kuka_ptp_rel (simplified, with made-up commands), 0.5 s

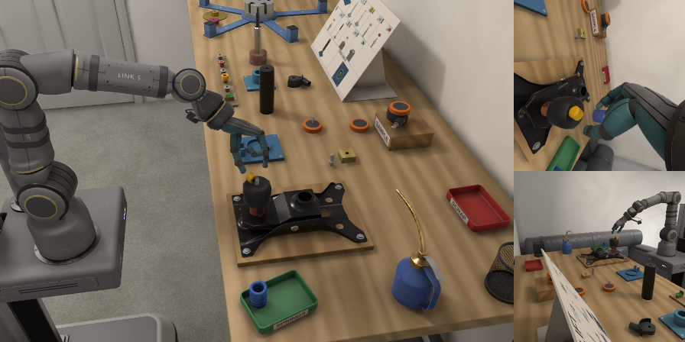R joints 6 -5 10 111 -34 35 3, 500 -39 183, 11 -52 -85, 98 21 0, 23, tips 12 14 104, 13 64 105, 5 36 62. Torso joints 456. Base. Camera 392 -816 817, 11 76 -64, 99 -15 -1

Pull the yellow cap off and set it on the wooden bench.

PTP_REL {A1 1.26, A2 -3.18, A3 4.49, A4 8.57, A5 -21.91, A6 -5.53, A7 11.07}
GRIP(23.4)
